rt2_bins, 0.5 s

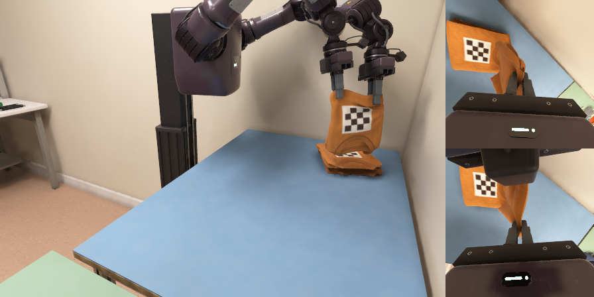R 479 -71 272, 18 -18 -97, 35 -91 23, 7. L 589 -48 253, 6 -32 -94, 34 -88 32, 10. Base. Camera 354 -986 431, -25 90 -37, 96 26 0

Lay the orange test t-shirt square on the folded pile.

0 152 109 124 113 119 123 240 152 109 115 108 119 123 243 128 128 128
